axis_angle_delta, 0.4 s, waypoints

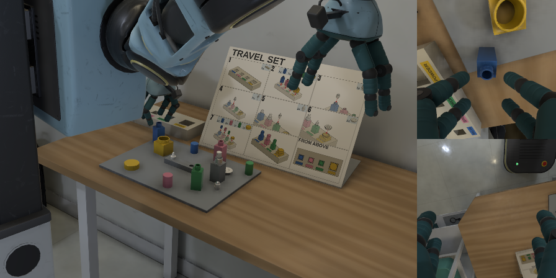R 259 -397 1137, 0 0 -100, 0 100 0, 112, tips 19 -66 131, 19 66 131, -19 66 131, -19 -66 131. L 440 262 844, 2 20 -98, -99 10 0, 38, tips 19 27 131, 19 -27 131, -19 -27 131, -19 27 131. Base. Camera -348 -750 1350, 64 65 -41, 73 -68 6

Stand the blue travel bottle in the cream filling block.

right position: 0.0 -0.1 0.0
left position: 0.0 0.0 -2.6; rotation: -0.06 -0.15 0.99 0.7; gripper: 3.8; thumb: 0.0 0.0 0.0; index: 0.0 -0.1 0.0; middle: 0.0 -0.1 0.0; ring: 0.0 0.2 0.0
base: 0.0 0.0 0.0
